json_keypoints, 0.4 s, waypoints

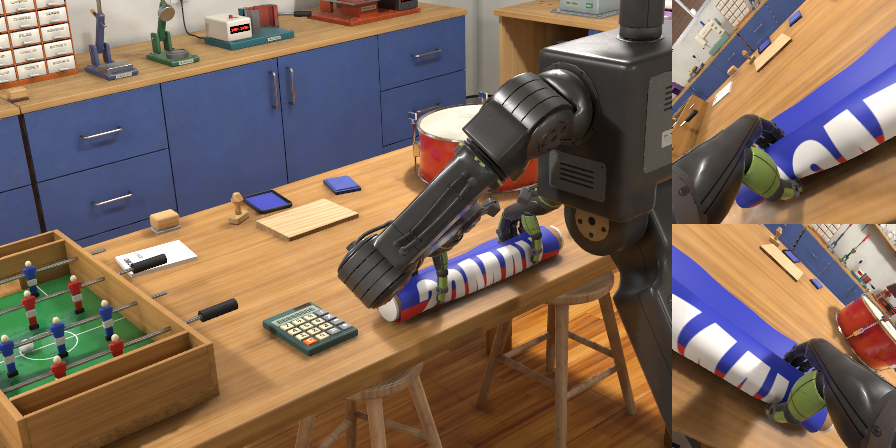R 362 -116 30, 1 0 -100, 100 1 1, 58, tips 16 8 124, 21 82 126, 4 80 125, -13 79 122, -28 78 109. L 369 137 31, 1 1 -100, -100 -1 -1, 57, tips 15 -6 124, 21 -78 125, 4 -78 125, -13 -78 122, -28 -76 109. Base. Camera -843 1207 851, 75 -54 -39, -60 -79 -6
{"right": {"points": [361.1, -116.3, 150.4, 323.1, -116.4, 30.1, 401.0, -115.7, 30.7], "thumb": [15.6, 7.9, 124.3], "index": [20.6, 81.9, 125.5], "middle": [3.8, 79.7, 125.3], "ring": [-12.9, 78.9, 121.6], "little": [-27.5, 78.5, 109.2]}, "left": {"points": [367.5, 135.2, 151.2, 330.8, 136.3, 30.7, 407.5, 137.0, 31.7], "thumb": [15.1, -6.3, 124.2], "index": [21.4, -77.5, 125.2], "middle": [3.6, -78.4, 125.3], "ring": [-12.7, -78.3, 121.9], "little": [-27.8, -76.4, 109.4]}, "base": [0.0, 0.0, 0.000]}

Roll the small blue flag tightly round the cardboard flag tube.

{"right": {"points": [362.0, -116.2, 150.6, 332.4, -116.1, 30.4, 393.7, -115.7, 30.9], "thumb": [15.6, 22.3, 123.1], "index": [20.6, 76.9, 124.4], "middle": [3.7, 74.8, 124.4], "ring": [-12.5, 74.9, 121.7], "little": [-27.6, 77.3, 109.1]}, "left": {"points": [369.0, 134.5, 150.9, 340.3, 135.5, 30.5, 400.9, 136.1, 31.3], "thumb": [15.6, -20.9, 123.8], "index": [20.4, -71.7, 124.5], "middle": [3.6, -75.2, 125.2], "ring": [-12.8, -76.1, 121.8], "little": [-27.7, -75.0, 109.4]}, "base": [0.1, 0.0, 0.000]}
